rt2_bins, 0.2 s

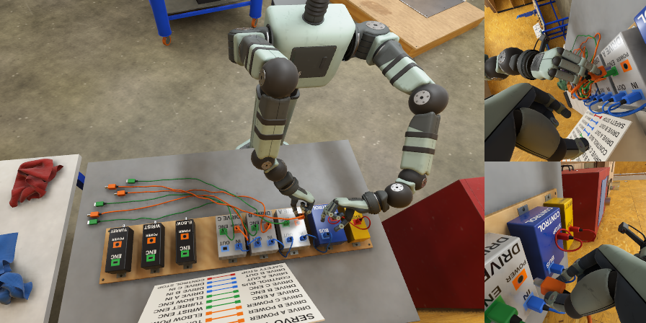R 560 -67 956, 62 -2 -78, 4 100 0, 6, tips 14 25 104, 13 51 106, 6 37 53, -8 36 47. L 617 -10 1026, 58 -59 -57, 67 74 -9, 20, tips 12 -17 105, 12 -62 105, 5 -36 62, -8 -34 55. Base. Camera 793 -331 1778, -48 10 -87, 13 99 4

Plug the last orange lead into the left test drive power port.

0 131 129 119 128 121 136 255 128 128 128 128 128 128 128 128 128 128 128 128 128 128 128 128 128 128 193 128 128 128 128 128 128 128 128 128 128 128 128 128 128 128
